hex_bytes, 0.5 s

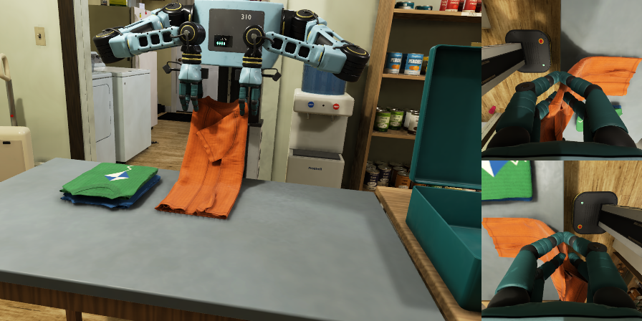R -148 191 1140, 0 100 0, 14 0 99, 0, tips 19 -2 131, 19 7 132, -19 16 131, -19 0 130. L 36 189 1118, -1 100 -1, -14 -1 -99, 0, tips 19 1 131, 19 -7 132, -19 -8 133, -19 8 132. Base. Camera 413, 2 30 95, 100 -6 0

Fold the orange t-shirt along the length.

8088786A1800800800FFF80080080080080080080080080080080080080778869E800800800FFA800800800800800800800800800800800800800800800
